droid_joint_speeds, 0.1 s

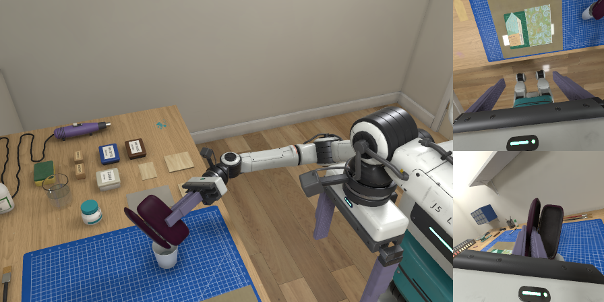R joints 1 53 3 83 139 -39 -56, 588 -406 199, 85 53 -5, 43 -74 -52, 12. L joints 130 8 -88 79 128 -104 76, 373 -12 434, 0 0 -100, 0 -100 0, 128. Torso joints 348. Camera 687 295 985, -27 -73 -63, -94 34 1

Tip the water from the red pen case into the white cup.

[0.00, 0.00, 0.00, 0.00, 0.00, 0.00, 0.00, 1.00, 0.00, 0.00, 0.00, 0.00, 0.00, 0.00, 0.00, 0.00, 0.000]
